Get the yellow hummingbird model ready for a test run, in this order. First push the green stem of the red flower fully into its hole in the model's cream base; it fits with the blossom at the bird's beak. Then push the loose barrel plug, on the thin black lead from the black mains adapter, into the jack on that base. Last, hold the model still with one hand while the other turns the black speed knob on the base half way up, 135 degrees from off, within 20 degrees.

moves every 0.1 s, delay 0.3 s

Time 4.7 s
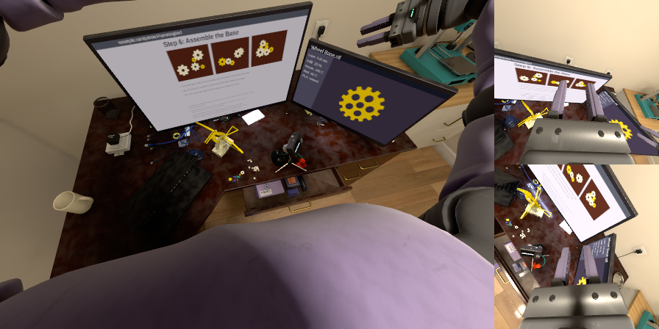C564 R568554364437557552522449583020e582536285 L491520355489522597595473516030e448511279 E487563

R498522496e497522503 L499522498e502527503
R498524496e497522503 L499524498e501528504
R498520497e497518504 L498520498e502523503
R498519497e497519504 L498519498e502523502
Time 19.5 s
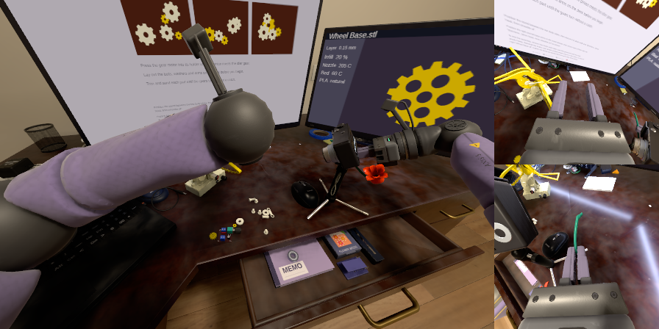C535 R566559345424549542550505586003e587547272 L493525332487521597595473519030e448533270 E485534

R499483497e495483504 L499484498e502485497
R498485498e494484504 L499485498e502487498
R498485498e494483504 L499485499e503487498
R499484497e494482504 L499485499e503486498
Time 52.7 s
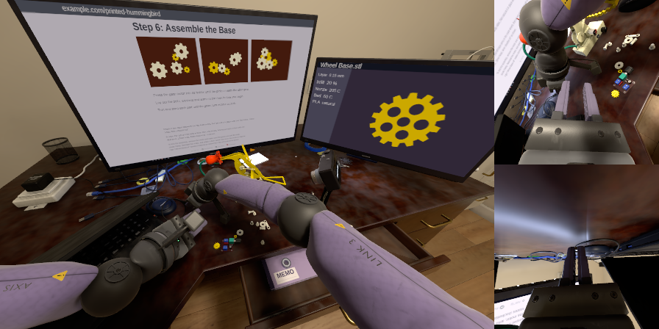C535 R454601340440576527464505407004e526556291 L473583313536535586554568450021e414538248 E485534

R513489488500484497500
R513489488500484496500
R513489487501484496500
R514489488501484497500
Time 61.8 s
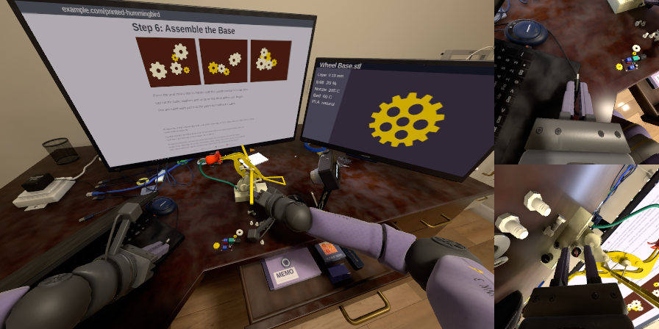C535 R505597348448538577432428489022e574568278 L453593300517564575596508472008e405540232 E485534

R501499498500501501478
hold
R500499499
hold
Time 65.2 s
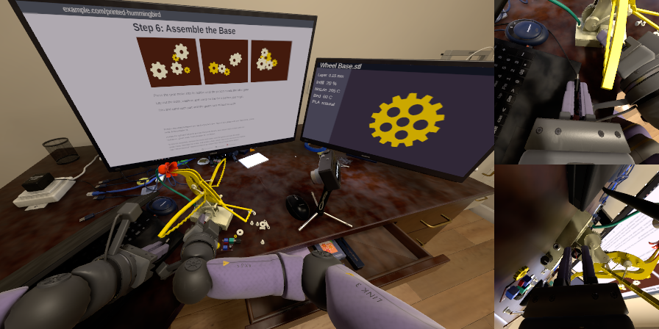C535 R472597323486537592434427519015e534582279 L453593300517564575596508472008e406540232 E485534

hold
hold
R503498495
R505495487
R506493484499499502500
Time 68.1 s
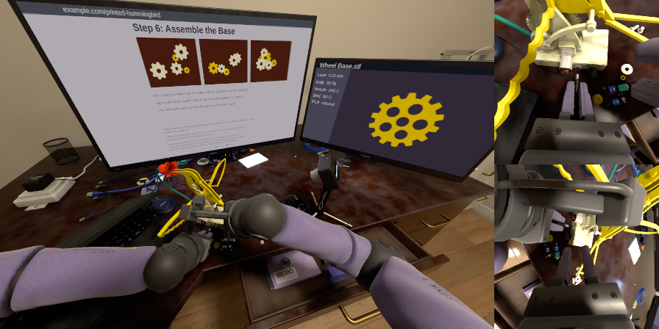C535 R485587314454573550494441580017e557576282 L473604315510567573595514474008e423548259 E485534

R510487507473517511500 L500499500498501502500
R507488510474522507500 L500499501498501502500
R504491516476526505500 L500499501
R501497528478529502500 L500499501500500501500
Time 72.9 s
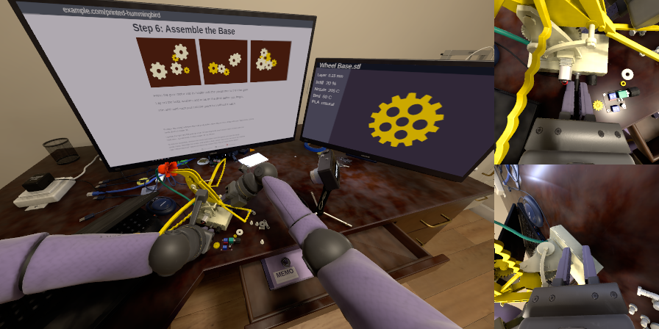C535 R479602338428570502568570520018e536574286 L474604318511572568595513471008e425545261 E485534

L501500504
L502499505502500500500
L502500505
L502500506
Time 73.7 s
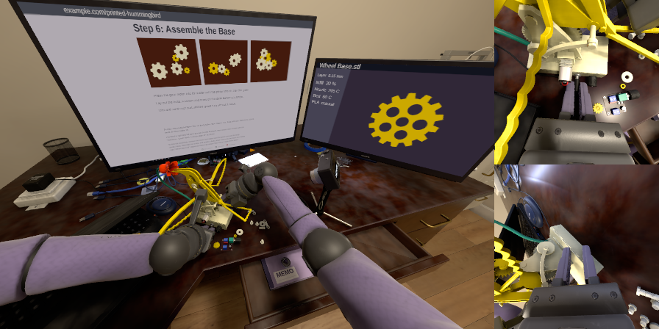C535 R479602339428570503569570520018e536574286 L474605319513570570595511471008e425546261 E485534

L502500506502500500500
L502500504
R499504495 L501499502501500500500
L501499500
R499504496 L500500499501500500500
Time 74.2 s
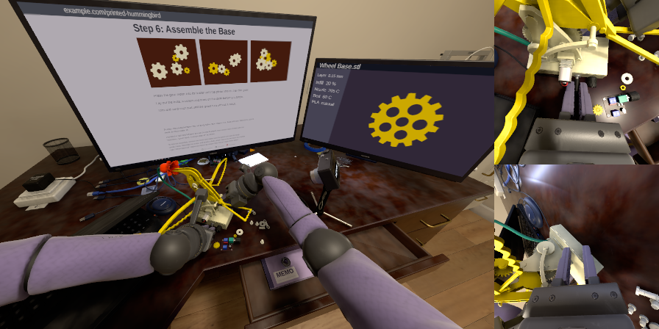C535 R479602339429570503569570521018e536574286 L474605320513570570595511472008e425546261 E485534

hold
R500504496
hold
hold
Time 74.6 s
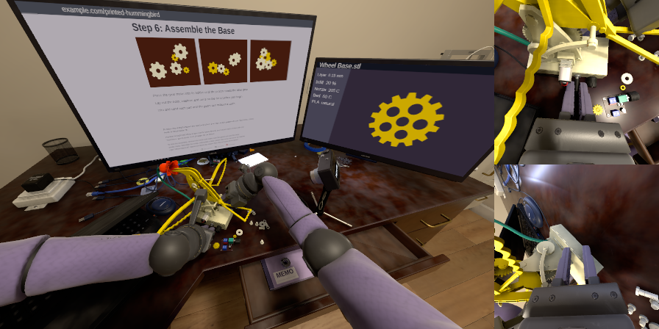C535 R479602338428570502569570520018e536574286 L474604319512570571595512472008e425546260 E485534

R499504495 L501500500
L501500502501501500500
R498504494 L501501504
L501501506502501500500
R497505493 L502501507
R496505492 L502501509503500499500
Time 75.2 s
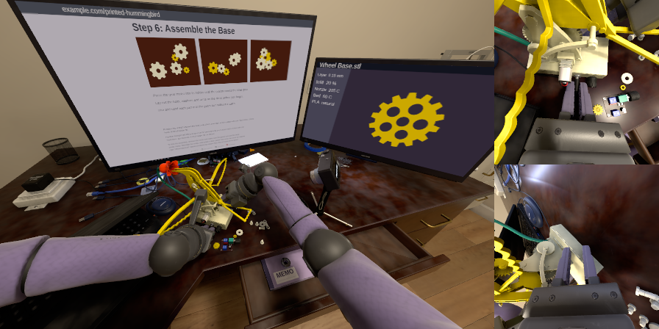C535 R479602339428570503569570520018e536574286 L474605319513570570595511471008e425546261 E485534

hold
hold
R497505494 L501501506502500501500
R498504495 L501500504501501501500
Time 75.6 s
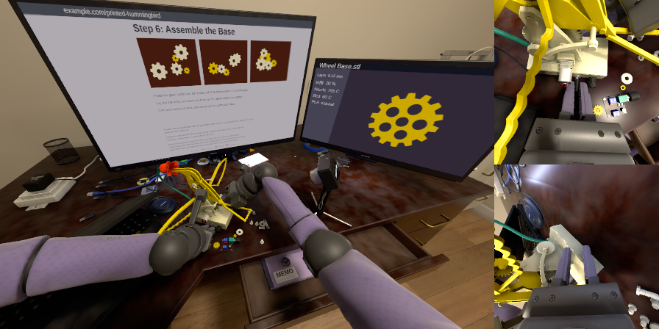C535 R479602339429570504569569521018e536574286 L474605320514569571595511471008e425547261 E485534

R499504496 L500500502
R500503497 L500499501500500500500
R500503498 L500499500
hold
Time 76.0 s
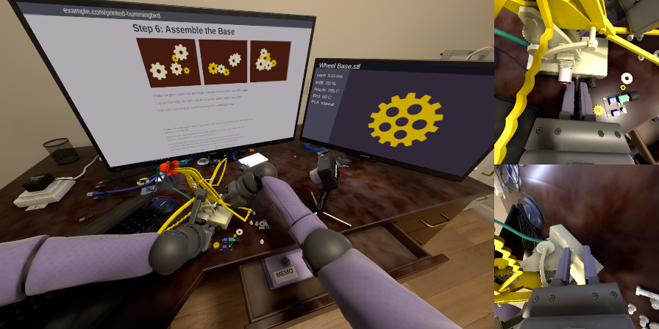C535 R479602339428570503569570521018e536574286 L474604320514569571595511470008e425546261 E485534

hold
R499504496499500500500 L501500502
R498504495 L501501504501500500500
R497504493498499499500 L502501506502500500500
R497504492 L502501508
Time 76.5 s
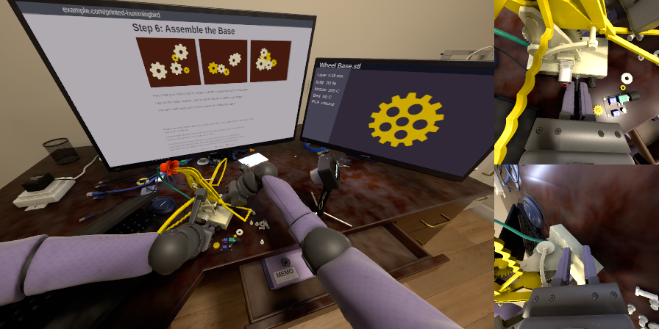C535 R479602339428570502568570520018e536573286 L474604320514570570595511470008e425546261 E485534

R496504491497498500500 L503502510503500500500
R495505490 L503502512
L503502511
R495505491496498500500
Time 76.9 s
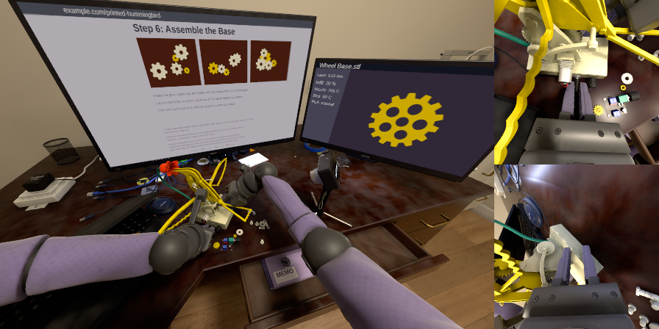C535 R479602339428570502569570520018e536573287 L474605320514570570595511470008e425547261 E485534

hold
hold
R497504492498499500500 L502501506
R498504494499499500500 L501501503502500500500
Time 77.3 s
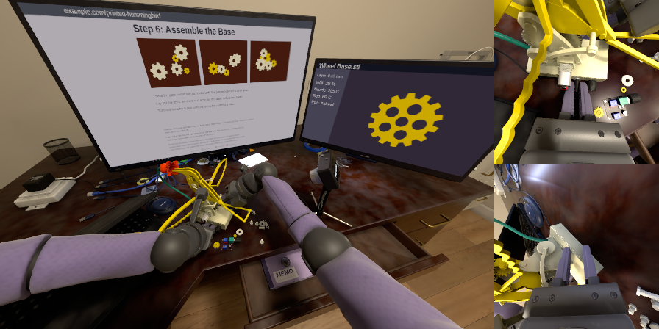C535 R479602339428569501568570519018e535573287 L474605321514569571595511471008e425547262 E485534

R499504497500499499500 L500500499501500500500
R500503498500500499500 L499499497500500500500
R500503499500500499500 L499500496
hold
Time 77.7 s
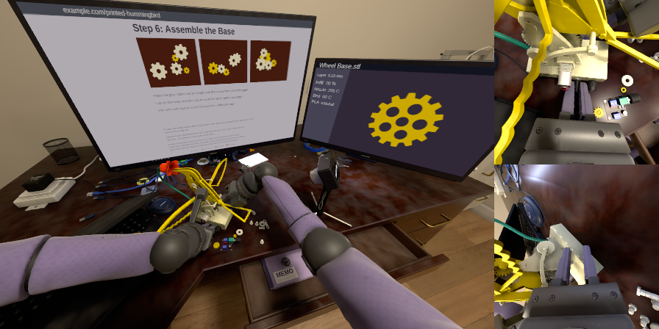C535 R478602339428569502568571520018e536573286 L474605321514569571595511471008e425547261 E485534

hold
hold
L499500497499500501510
L498499497499500501505
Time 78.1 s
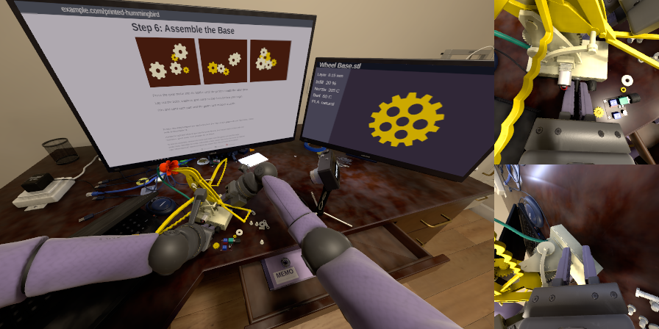C535 R478602338428569501568571520018e536573286 L474604320514569571595511471008e424547260 E485534

hold
L499500498500500500500
L500499498
L500497496
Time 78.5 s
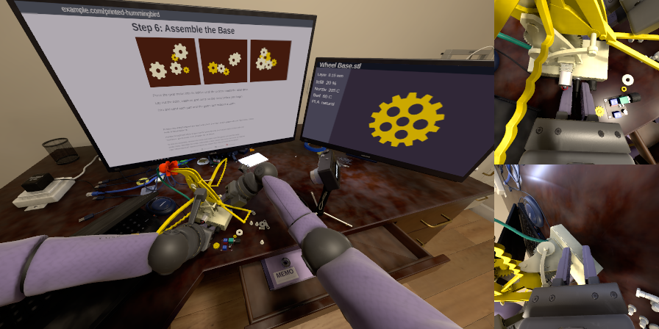C535 R479602338428569501568571520018e536573286 L474604320513569571595512471013e424546260 E485534

L500494494
L501492493500500499503
L505493493500500498500
L508496494500500496504
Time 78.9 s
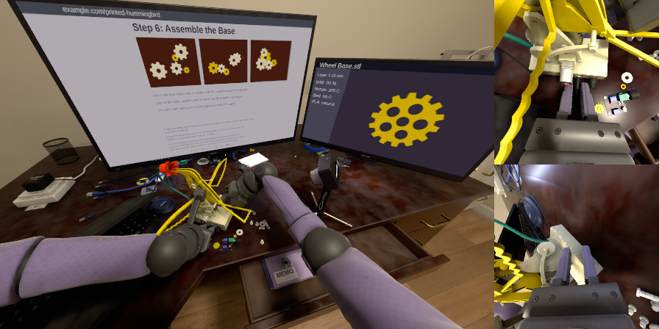C535 R479602339428569501568571520018e536573286 L474603318513569571595512471013e424546260 E485534

L509498497501500493500
L509499499502500491500
L508499500503499489500
L506500500504499489500
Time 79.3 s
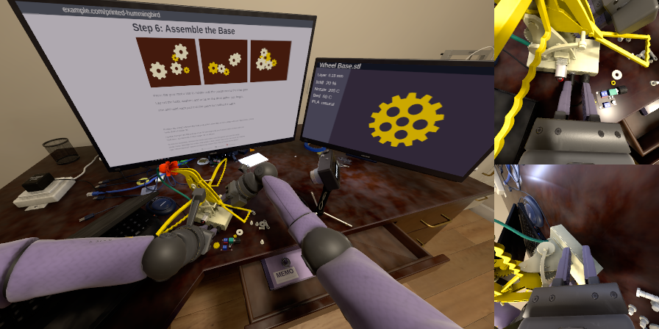C535 R479602339428569501568571520018e536573286 L477601317518568571595506471017e423546259 E485534

L504500500
L501499500501500498500
L501499499
hold
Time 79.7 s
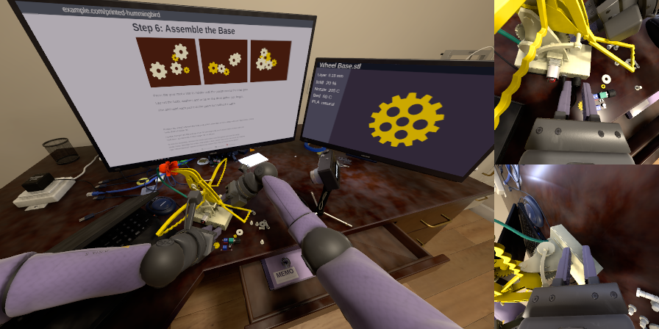C535 R479602339428569501568571520018e536573286 L479601317526562574596494472017e422551257 E485534

hold
hold
L501502502
L503503504
L503503504
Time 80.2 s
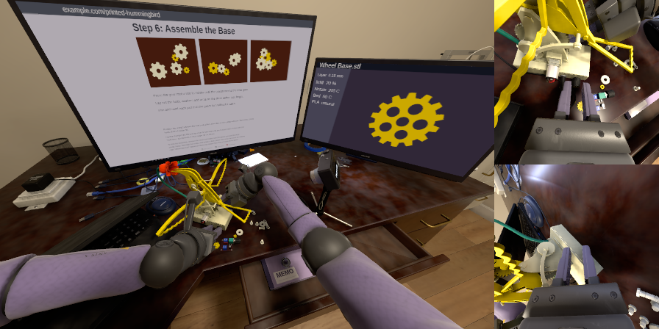C535 R479602339428569501568571520018e536573286 L479601317526561575596493472017e421551257 E485534

L501503503
L501502501
L501501500
L500500500
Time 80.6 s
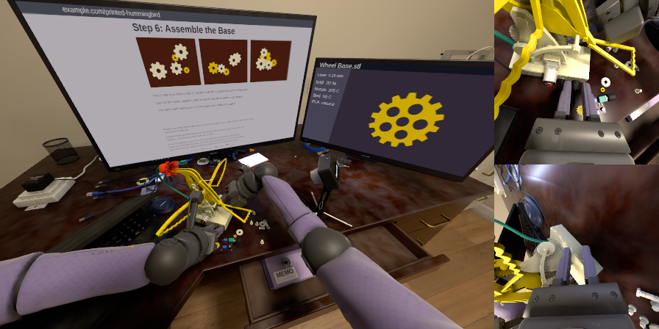C535 R479602339428569501568571520018e536573286 L480603319526561574596493472017e423552258 E485534

hold
hold
L500499499500500500484
hold
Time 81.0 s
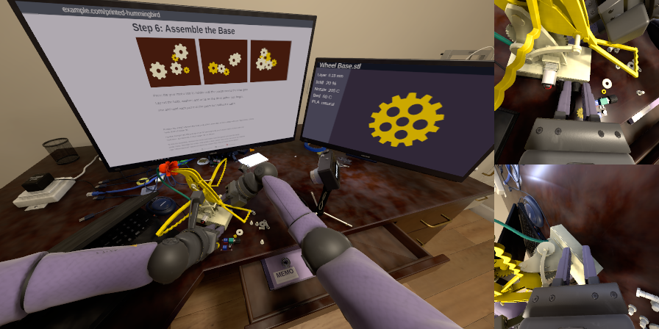C535 R479602339428569501568571520018e536573286 L480603319526561574596493472017e423552258 E485534

hold
hold
L501500499500500501500
L501500499502500507500
L501500499505500514500
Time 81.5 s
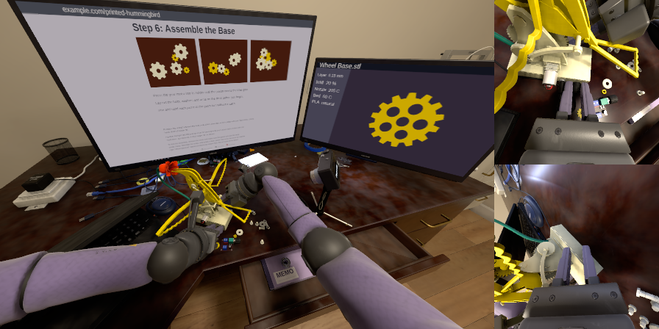C535 R479602339428569501568571520018e536573286 L480603319526561574596493472012e423552258 E485534

L501500499506500518500
L502500499506500519500
L502500499505500518500e517496513
L502500498505501516500
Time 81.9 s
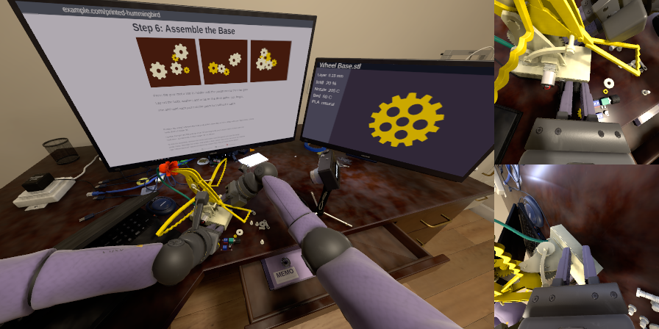C535 R479602339428569501568571520018e536573286 L480603319517561578596509472012e427552261 E485534

L501500499504501512500
L501500499502500507500
L501500499501500503500
L500500499500500501500
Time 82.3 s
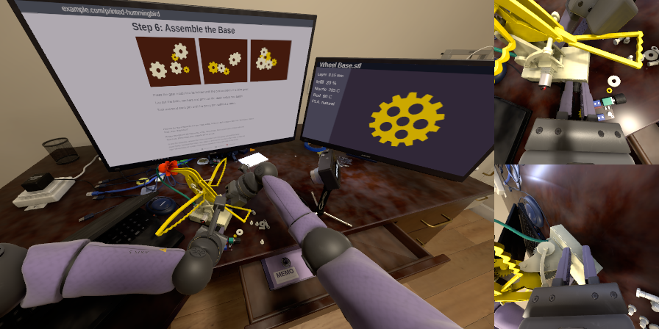C535 R479601338428569501568571520018e536573286 L481603319501557582590536474012e433550266 E485534

hold
hold
hold
hold
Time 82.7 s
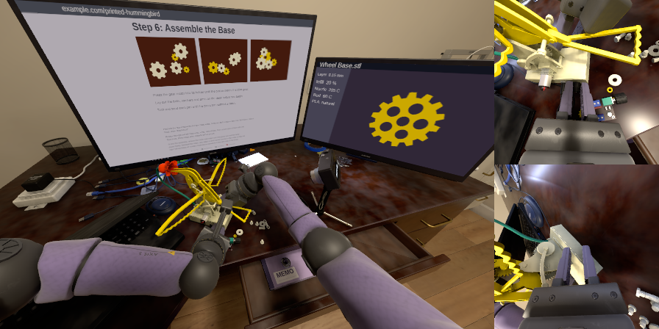C535 R479601339428569502568571520018e536573286 L481603319499556583588540475012e434551266 E485534

hold
hold
hold
hold
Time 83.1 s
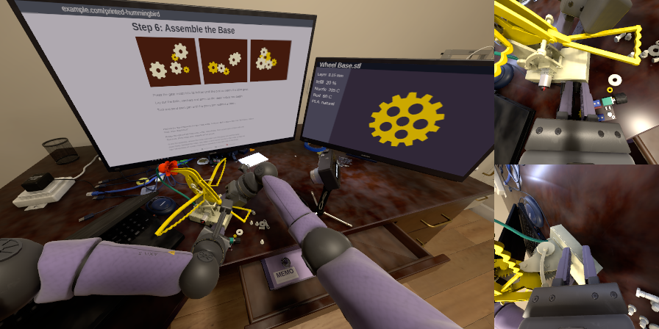C535 R479601339428569502568571520018e536573286 L481603319499556583588540475012e434550266 E485534

hold
hold
hold
hold
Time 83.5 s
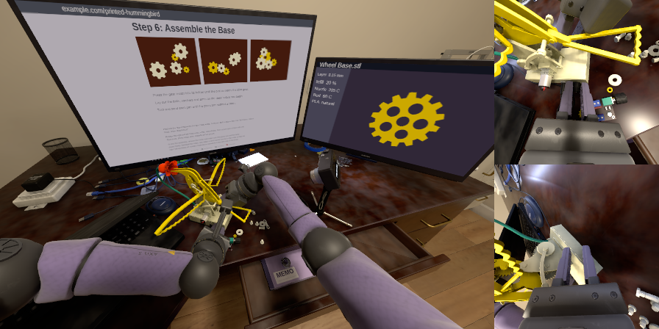C535 R479601339428569502568571520018e536573286 L481603319499556583588540475012e434550266 E485534

hold
hold
hold
hold
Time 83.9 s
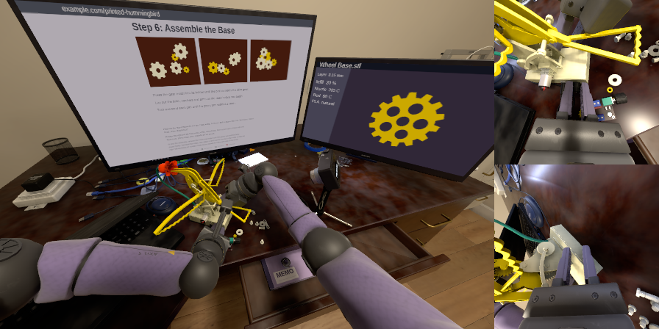C535 R478601339428569502568571520018e536573286 L481603319499556583588540475012e434550266 E485534

hold
hold
hold
hold
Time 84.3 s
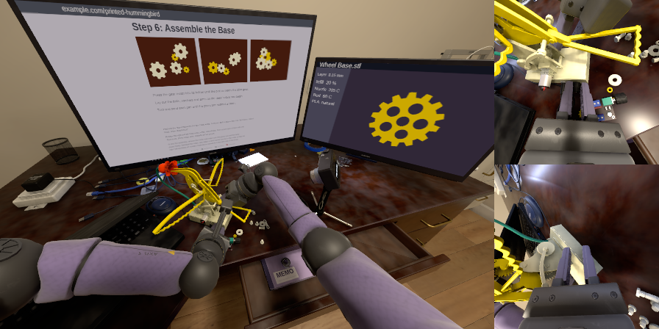C535 R478601339428569502568571520018e536573286 L481603319499556583588540475012e434550266 E485534

hold
hold
hold
hold
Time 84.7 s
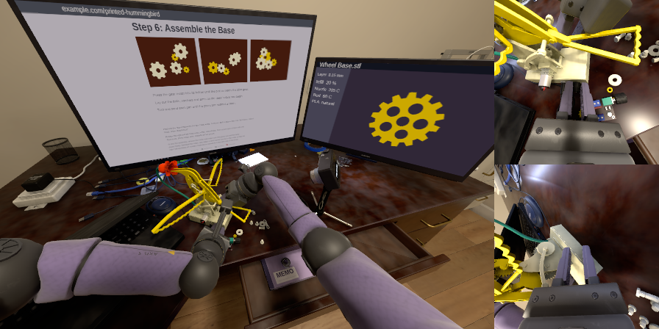C535 R478601339428569502568571520018e536573286 L481603319499556583588540475012e434550266 E485534

hold
hold
hold
hold
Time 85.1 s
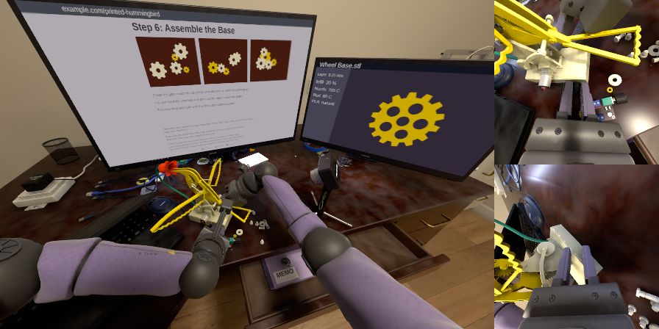C535 R478601339428569502568571520018e536573286 L481603319499556583588540475012e434550266 E485534

hold
hold
hold
hold
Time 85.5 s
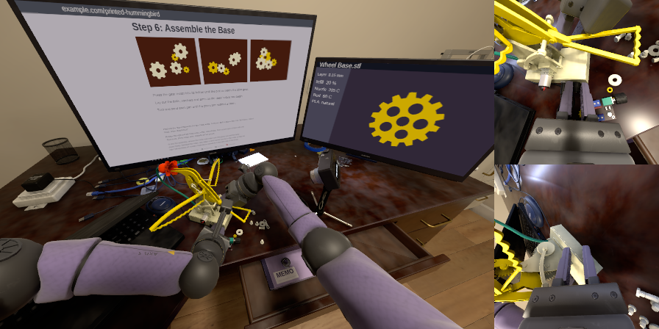C535 R478601339428569502568571520018e536573286 L481603319499556583588540475012e434550266 E485534

hold
hold
hold
hold
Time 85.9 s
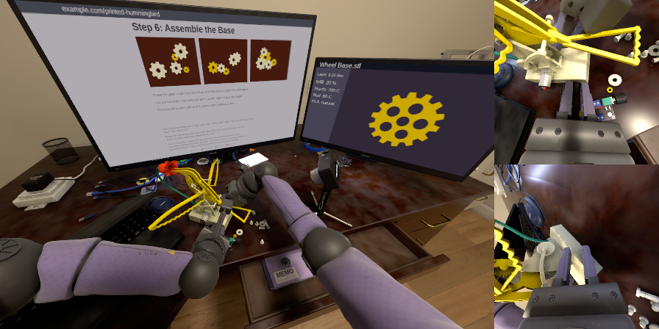C535 R478601339428569502568571520018e536573286 L481603319499556583588540475012e434550266 E485534

hold
hold
hold
hold
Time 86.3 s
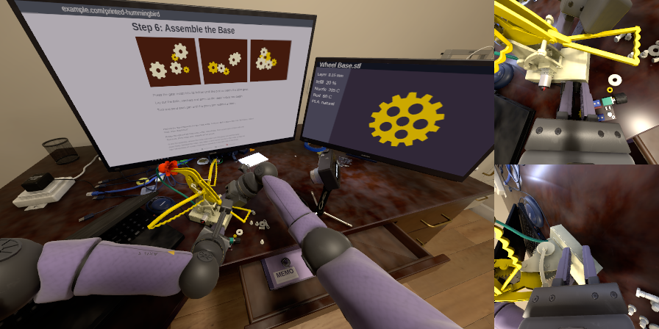C535 R478601339428569502568571520018e536573286 L481603319499556583588540475012e434550266 E485534

hold
hold
hold
hold
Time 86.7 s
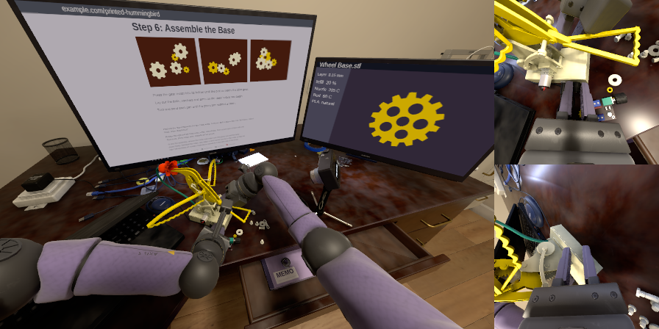C535 R479601339428569502568571520018e536573286 L481603319499556583588540475012e434550266 E485534

hold
hold
hold
hold
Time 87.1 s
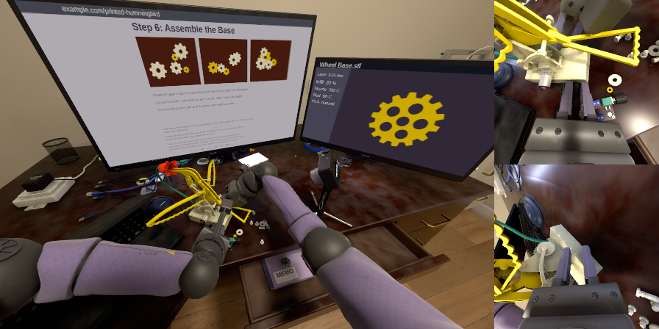C535 R479601339428569502568571520018e536573286 L481603319499556583588540475012e434550266 E485534

hold
hold
hold
hold
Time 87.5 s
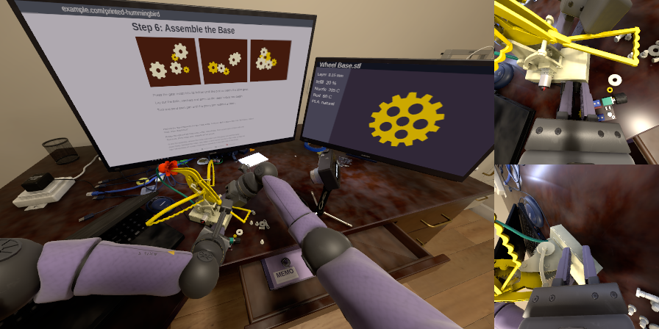C535 R479601339428569502568571520018e536573286 L481603319499556583588540475012e434550266 E485534

hold
hold
hold
hold
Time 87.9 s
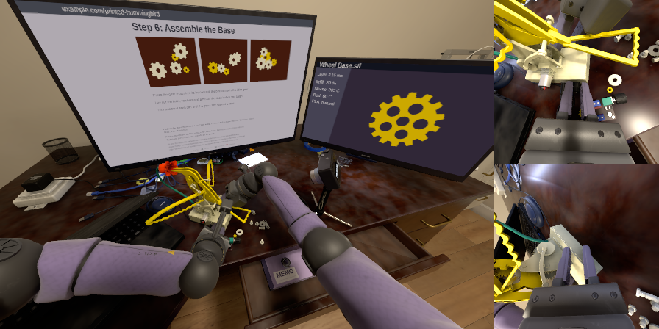C535 R479601339428569502568571520018e536573286 L481603319499556583588540475012e434550266 E485534

hold
hold
hold
hold
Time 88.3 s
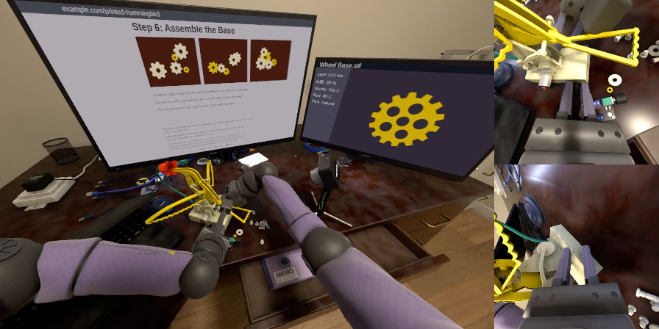C535 R479601339428569502568571520018e536573286 L481603319499556583588540475012e434550266 E485534

hold
hold
hold
hold
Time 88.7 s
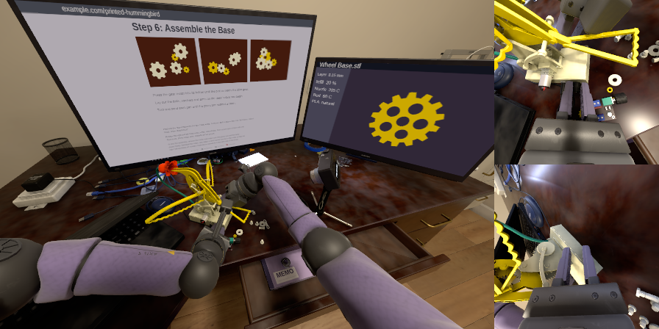C535 R479601339428569502568571520018e536573286 L481603319499556583588540475012e434550266 E485534

hold
hold
hold
hold
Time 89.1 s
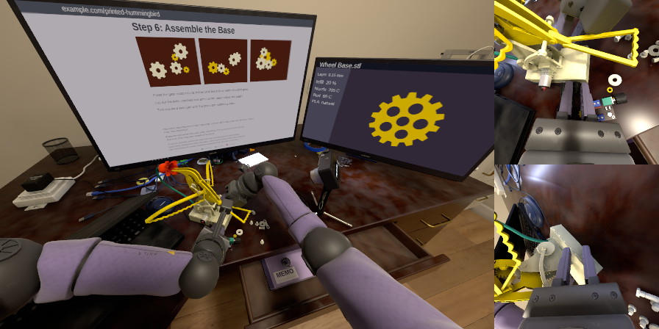C535 R479601339428569502568571520018e536573286 L481603319499556583588540475012e434550266 E485534

hold
hold
hold
hold
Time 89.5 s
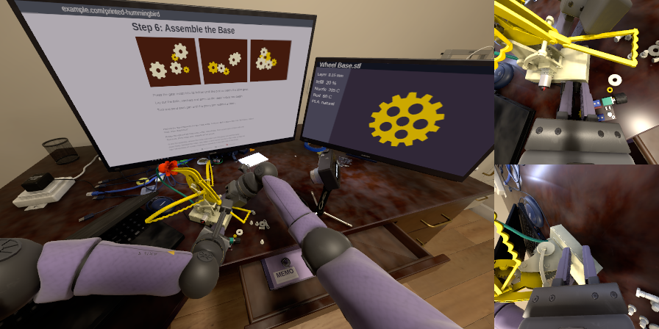C535 R479601339428569502568571520018e536573286 L481603319499556583588540475012e434550266 E485534

hold
hold
hold
hold
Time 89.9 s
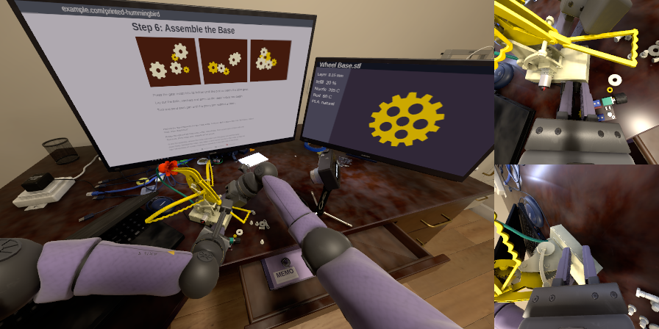C535 R479601339428569502568571520018e536573286 L481603319499556583588540475012e434550266 E485534

hold
hold
hold
hold
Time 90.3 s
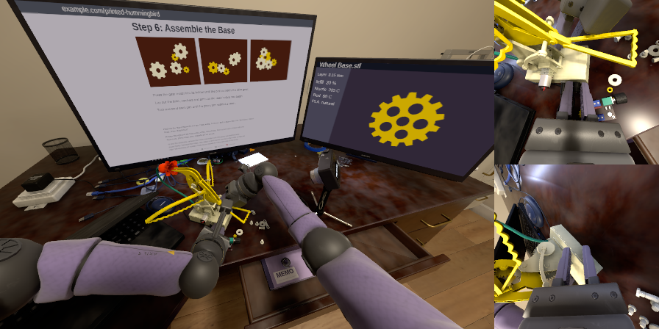C535 R479601339428569502568571520018e536573286 L481603319499556583588540475012e434550266 E485534

hold
hold
hold
hold
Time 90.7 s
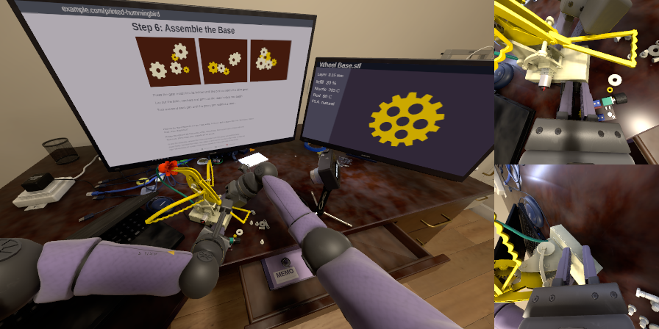C535 R479601339428569502568571520018e536573286 L481603319499556583588540475012e434550266 E485534

hold
hold
hold
hold
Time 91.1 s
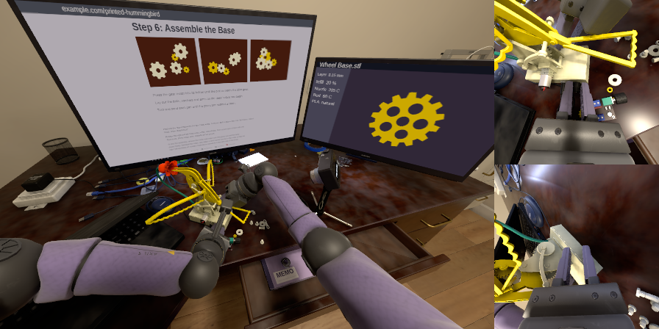C535 R479601339428569502568571520018e536573286 L481603319499556583588540475012e434550266 E485534

hold
hold
hold
hold
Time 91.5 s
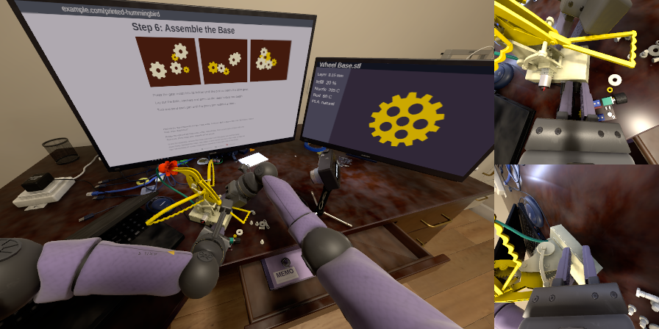C535 R479601339428569502568571520018e536573286 L481603319499556583588540475012e434550266 E485534

hold
hold
hold
hold
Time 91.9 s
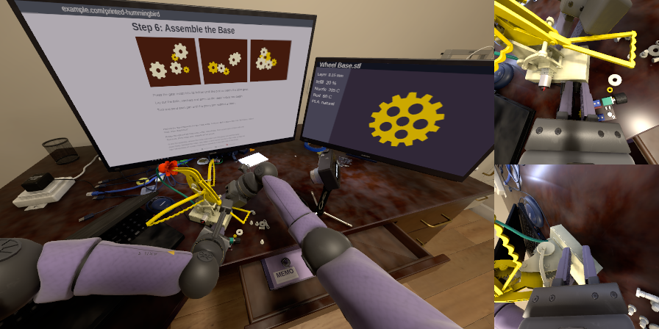C535 R479601339428569502568571520018e536573286 L481603319499556583588540475012e434550266 E485534

hold
hold
hold
hold
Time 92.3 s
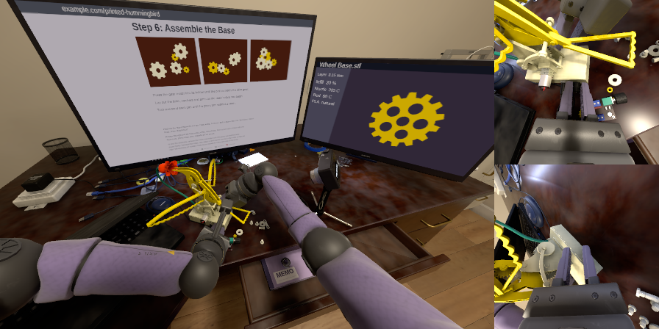C535 R479601339428569502568571520018e536573286 L481603319499556583588540475012e434550266 E485534

hold
hold
hold
hold
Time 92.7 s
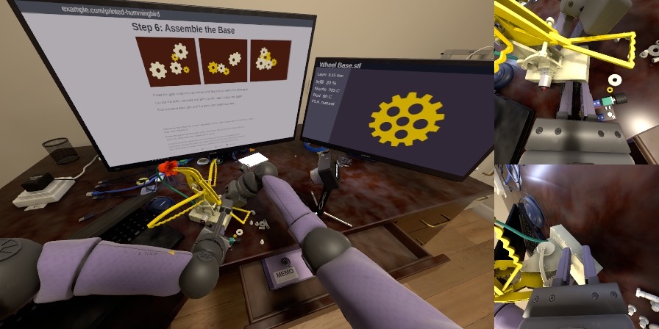C535 R479601339428569502568571520018e536573286 L481603319499556583588540475012e434550266 E485534

hold
hold
hold
hold
